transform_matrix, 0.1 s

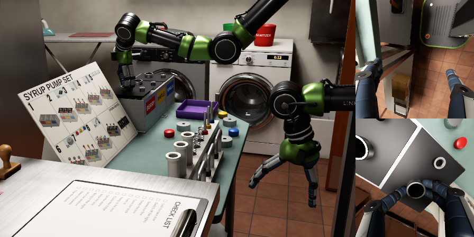R 710 -236 958, -2 2 -100, -66 75 3, 29, tips 0 -23 144, 12 23 146, -12 24 146. L 131 218 846, 25 0 -97, -97 3 -25, 126, tips 0 75 145, 12 -74 147, -12 -74 147. Base. Camera 181 1076 1340, 23 -91 -34, -97 -24 -1
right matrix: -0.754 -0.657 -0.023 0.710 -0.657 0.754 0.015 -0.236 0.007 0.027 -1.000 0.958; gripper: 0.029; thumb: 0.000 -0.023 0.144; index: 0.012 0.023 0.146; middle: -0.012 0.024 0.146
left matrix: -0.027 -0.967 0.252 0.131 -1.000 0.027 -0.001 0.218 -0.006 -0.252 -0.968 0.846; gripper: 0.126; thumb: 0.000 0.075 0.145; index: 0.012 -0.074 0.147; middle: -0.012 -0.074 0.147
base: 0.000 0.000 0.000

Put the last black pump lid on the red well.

right matrix: -0.755 -0.656 -0.024 0.710 -0.656 0.754 0.015 -0.237 0.008 0.028 -1.000 0.947; gripper: 0.015; thumb: 0.000 -0.009 0.139; index: 0.012 0.010 0.141; middle: -0.012 0.011 0.142
left matrix: -0.027 -0.967 0.252 0.130 -1.000 0.027 0.000 0.219 -0.007 -0.252 -0.968 0.846
